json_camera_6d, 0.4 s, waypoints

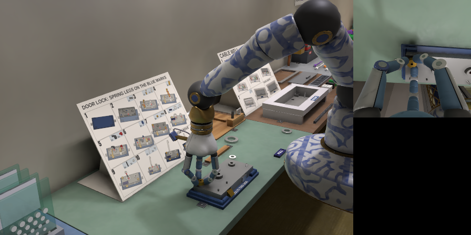R 69 175 1077, 2 93 36, 88 -18 44, 15, tips 0 -16 146, 16 1 145, -9 11 146. Base. Camera 1426, -2 -93 -36
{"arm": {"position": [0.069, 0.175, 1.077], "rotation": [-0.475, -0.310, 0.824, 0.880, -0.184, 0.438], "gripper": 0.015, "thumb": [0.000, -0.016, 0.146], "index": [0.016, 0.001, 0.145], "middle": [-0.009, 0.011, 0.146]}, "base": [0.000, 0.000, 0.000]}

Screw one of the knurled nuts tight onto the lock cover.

{"arm": {"position": [0.070, 0.175, 1.076], "rotation": [-0.471, -0.311, 0.825, 0.882, -0.184, 0.434], "gripper": 0.017, "thumb": [0.000, -0.018, 0.146], "index": [0.018, 0.001, 0.145], "middle": [-0.010, 0.012, 0.146]}, "base": [0.000, 0.000, 0.000]}
